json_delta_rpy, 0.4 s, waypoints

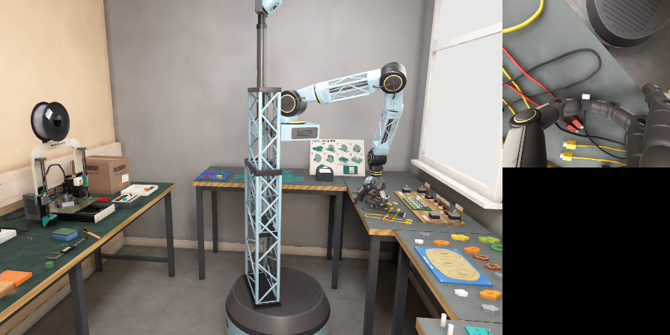R 526 -90 9, 1 1 -100, -39 92 1, 11, tips 0 -19 157, 30 104 172, 0 15 160, -30 111 167. Base. Camera -506 -1774 635, 19 96 -21, 98 -19 0

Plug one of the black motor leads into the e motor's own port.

{"arm": {"position": {"x": 0.5, "y": 0.5, "z": 25.2}, "rotation": {"roll": -0.7, "pitch": 0.0, "yaw": 0.0}, "grip": 0.00, "thumb": {"thumb_x": 0.0, "thumb_y": 7.1, "thumb_z": -3.3}, "index": {"index_x": 0.0, "index_y": -8.5, "index_z": 4.0}, "middle": {"middle_x": 0.0, "middle_y": -11.1, "middle_z": -5.2}, "ring": {"ring_x": 0.0, "ring_y": -12.8, "ring_z": 7.5}}}
